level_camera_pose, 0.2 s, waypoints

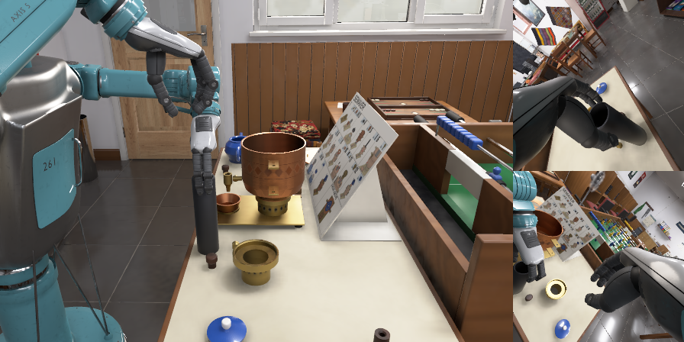R -114 151 609, 8 100 3, 94 -9 32, 23, tips 15 28 124, 24 66 125, 6 66 125. L -118 355 772, 1 100 -4, -15 4 99, 65, tips 15 -7 124, 24 -87 125, 6 -87 125. Base. Camera 529, 0 40 92, 100 1 0
R472538402508600503594491532023t500500500i500500500m500500500 L471589443501600496485504599065t500500500i500500500m500500500 B500500500

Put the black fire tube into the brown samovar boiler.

R472538402508600503594491532024i500501500 L471590443501600496485504599066
